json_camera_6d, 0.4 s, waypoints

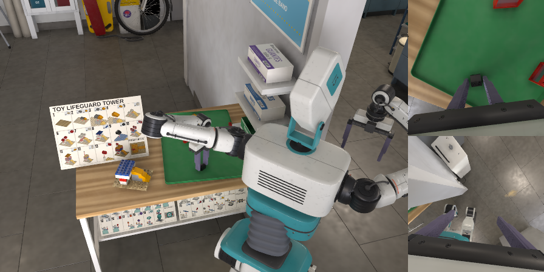R 617 58 1432, -2 77 64, 84 36 -41, 128. L -11 138 1751, -2 77 63, 68 -46 58, 42. Base. Camera 1246, 2 -77 -64
{"right": {"position": [0.617, 0.058, 1.432], "rotation": [0.543, -0.526, 0.655, 0.840, 0.359, -0.408], "gripper": 0.128}, "left": {"position": [-0.011, 0.138, 1.751], "rotation": [-0.737, -0.438, 0.515, 0.675, -0.460, 0.577], "gripper": 0.042}, "base": [0.000, 0.000, 0.000]}

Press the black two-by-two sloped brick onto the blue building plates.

{"right": {"position": [0.617, 0.058, 1.431], "rotation": [0.543, -0.526, 0.655, 0.840, 0.359, -0.408], "gripper": 0.128}, "left": {"position": [-0.011, 0.141, 1.753], "rotation": [-0.738, -0.439, 0.513, 0.674, -0.461, 0.577], "gripper": 0.002}, "base": [0.000, 0.000, 0.000]}
